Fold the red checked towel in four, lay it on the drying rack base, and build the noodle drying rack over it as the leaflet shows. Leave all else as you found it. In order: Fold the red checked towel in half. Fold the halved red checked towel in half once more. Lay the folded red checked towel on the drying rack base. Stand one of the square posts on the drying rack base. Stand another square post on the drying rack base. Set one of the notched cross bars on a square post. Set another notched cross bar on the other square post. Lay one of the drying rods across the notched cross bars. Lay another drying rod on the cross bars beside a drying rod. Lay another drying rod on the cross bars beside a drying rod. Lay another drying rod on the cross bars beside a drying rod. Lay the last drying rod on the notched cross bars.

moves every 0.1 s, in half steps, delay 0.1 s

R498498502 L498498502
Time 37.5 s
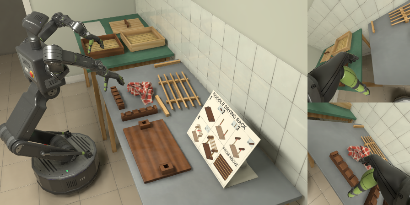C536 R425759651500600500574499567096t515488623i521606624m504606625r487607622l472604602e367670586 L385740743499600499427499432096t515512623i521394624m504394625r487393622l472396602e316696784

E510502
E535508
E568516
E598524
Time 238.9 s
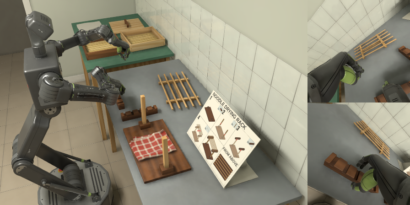C536 R427783661500600500594500535055t515512624i523582625m506581626r490541566l479539560e430731580 L444724675502600501406502466000t512457620i523454624m505449626r490458560l478460555e371705717

R499518497
R499510497 Lm501502499
hold
R499500497
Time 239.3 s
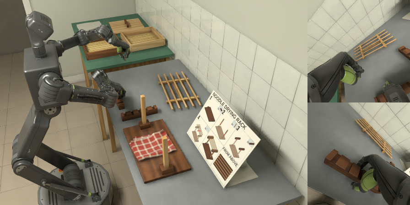C536 R427788661500600500594500535055t515512624i523582625m506581626r490541566l479539560e429734580 L444724675502600501406502466000t512457620i523454624m505449626r490458560l478460555e371705717

hold
hold
Rt500505500i500495500m500495500
hold
Rt500505500i500495500m501495500
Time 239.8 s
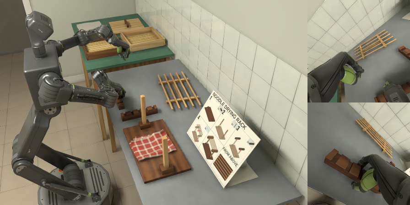C536 R427788661500600500594500535049t515514624i523579625m506579626r490541566l479539560e429734580 L444724675502600501406502466000t512457620i523454624m506449626r490458560l478460555e371705717

Rt500504500i500495500m501494500
Rt500504500i500495500m500494500
Ri500495500m500494500 Li502496502
Rt500503500i500495500m500500499
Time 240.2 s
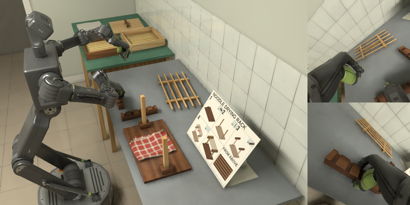C536 R427788661500600500594500535038t515520624i523573625m506572626r490541566l479539560e429734580 L444724675502600501406502466000t512457620i523454624m506449626r490458560l478460555e371705717

Rt499500500i500495500
Rt500501500i500499500m500498500 Lt500501500
Rt500506499i500498499m500495499r500500499l500500499 Li499500500
Rt501511498i500497499m500493499r500500497l500500497 Li499501500
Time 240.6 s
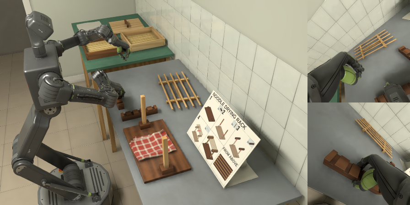C536 R427788661500600500594500535036t515519624i524570626m507571625r490541566l479539560e429734580 L444724675502600501406502466000t513458620i525450626m506449626r490458560l478460555e371705717

Rt501512498i499495499 Lt499509502i500499500m499500500r500501506l501501505
R499494497t501512498m499494498r500500497l501500497 Li500499500m499500500
R499486497i499494499r500500497 Lm500501500l500501504
R499472497m500493498r500500497l501501498 Lt500503501m501500500
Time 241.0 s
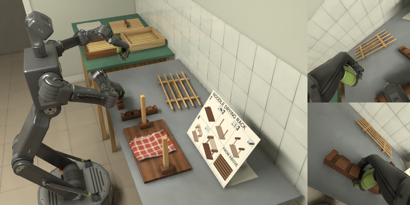C536 R427787661500600500594500535034t515521624i523570625m506570625r490540562l479539556e429734580 L444724675502600501406502466000t512465622i523453625m505449626r490459565l479461559e371705717

R499458497r500500497l500500498 Lt501502501
R501442498 Lt502505501i501497501m500500499
R498432499i500495499r500501497l500500498 Lt503490497i499503498m499507496r500500499l501500499
R498432499e512468508 Lt504474490i497510495m499514492r500500497l501500497
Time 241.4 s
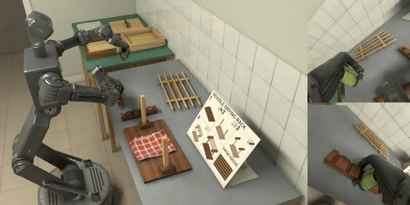C536 R427778661500600500594500535034t515521624i523569625m507569625r491540559l479539554e431731580 L444724675502600501406502466002t513469623i523454624m505450625r490459566l478461560e371705717

R499440497e514462509 Lt505466483i496514492m499516489
R499452497m499494498r499501499l500501499e514460507 Lt504476489i497508495m499509494r500500497l501499497
R499468497e511470506 Lt503485494i498504497m499505497r500500497l501499497
R499480497e507478505 Lt502495498i500501499m499501499r500500497
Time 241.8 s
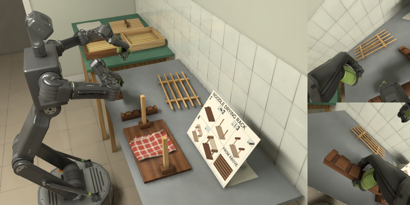C536 R427767661500600500594500535034t515521624i524569625m506569625r490542557l479540552e434723581 L444724675502600501406502466000t515459620i523455624m506455623r490459562l479461556e371705717

R499490497r500501499l500501499 Lt500504501i501498501m500497502r500500497l500500498
Lt500508502i501497501m501495502r500500497l500500498
Lm501497502r500499498
Lt501498499i499502499m500501499l500499500
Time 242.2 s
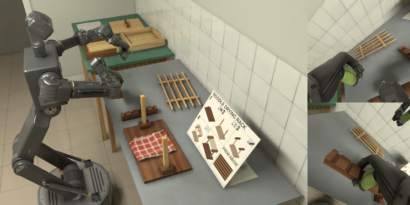C536 R427765661500600500594500535034t515521624i524569625m506569625r490543556l478541551e434721582 L444724675502600501406502466000t515464622i524451625m505451625r490459559l479460553e371705717

R493496495 L498498499500502500500t501497499i499500500m500500499r499499501
R482496491 L497502501500506500500t500508502i501487503m501486502r500500502l500500503
R463496485 L495508507500514500500t500521503i502475503m501477502r500501506l500501503
R444498478 L492514512500522500500t500524502i502470500m501476501r500500504
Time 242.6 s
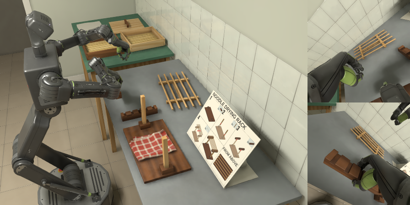C536 R425765661500600500594500535034t515521624i524569625m506569625r490543556l478541551e434721582 L444725676502600500405502469010t515468623i524443627m506443626r490459560l479460555e370705717

R433498474 L490520518500528500500t500516501i500479499m500480500r500500503l500500502
R433496474e486510514 L490524522502534501500t500507500i499490498m500488499r500500502l500500502
R448496480e489506513 L489528524502536501500
R469498487e492504510 L489530524500538500500r500500502l500500502
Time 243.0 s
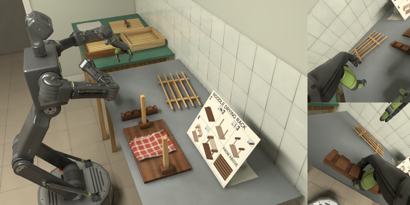C536 R413765656500600501594500535034t515521624i524569625m506569625r490543556l478541551e432724584 L443729680502600501401502488053t515488624i524419626m506420626r490459564l478460557e362707721

R484498492 L491530525500538500500
L491528525501538498500
R499496497 L489528524501538498500l501501501
L489528524502538501500
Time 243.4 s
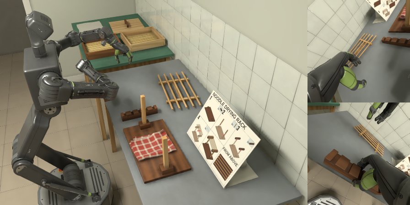C536 R408765655500600500594500535034t515521624i524569625m506569625r490543556l478541551e431725585 L441737686502600500402502519055t515488624i524418625m506418625r490459566l478460559e352710723

L489528524502538501500
L489528524500538500500
L489528524500538500500
L489528524502538501500
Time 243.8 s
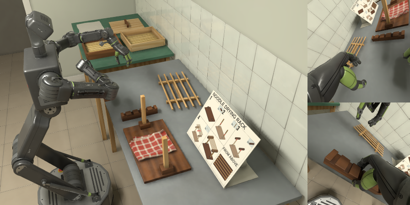C536 R408765655500600500594500535034t515521624i524569625m506569625r490543556l478541551e431725585 L438743692501600499411501546055t515488624i524418625m506418625r490459566l479461560e347711724

L489528524502538501500
L489528524502538501500
L489528524502538501500
L488528523502540501500
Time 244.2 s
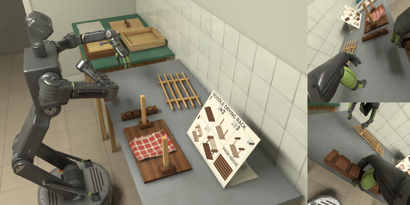C536 R408765655500600500594500535034t515521624i524569625m506569625r490543556l478541551e431725585 L437749697501600500425501567055t515488624i524418625m506418625r490459566l479461560e348713724

L489528524500540500500
L489528524500538500500
L490526522502536501500
L491522518503532499500
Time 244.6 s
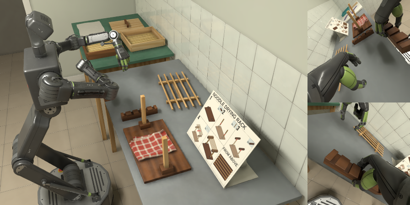C536 R408765655500600500594500535034t515521624i524569625m506569625r490543556l478541551e431725585 L434757704500600499451501587055t515488624i524418625m506418625r490459566l479461560e351716722

L493516513503524499500
L495510509502516501500
L496504505502510501500
hold
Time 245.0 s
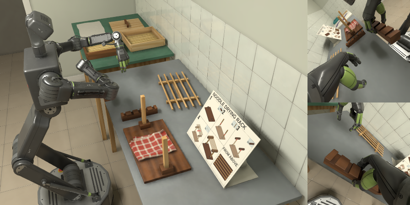C536 R408765655500600500594500535034t515521624i524569625m506569625r490543556l478541551e431725585 L433760707500600500466500594055t515488624i524418625m506418625r490459566l479461560e355717721

L499498497500500500500
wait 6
B500498500
B500491500
B500480500
